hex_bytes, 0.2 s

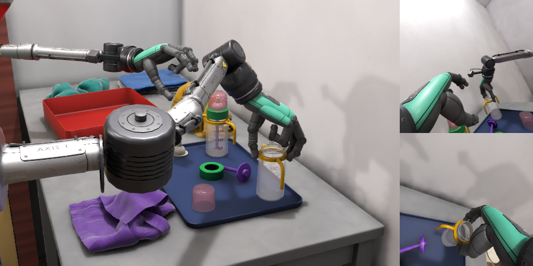R 151 427 943, 0 100 -2, 100 0 -1, 53, tips 15 12 124, 24 80 125, 6 79 126, -10 43 56, -22 42 51. L -43 326 1109, 60 55 -58, -58 80 15, 73, tips 15 -3 125, 23 -91 125, 7 -91 125, -10 -41 66, -22 -39 60. Base. Camera 530, 0 38 93, 100 -1 0

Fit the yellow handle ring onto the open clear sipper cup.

80080080080080080099C8008008008008008008008008008008008008008008008008008008008008003DE800800800800800800800800800800800800800800800800800800
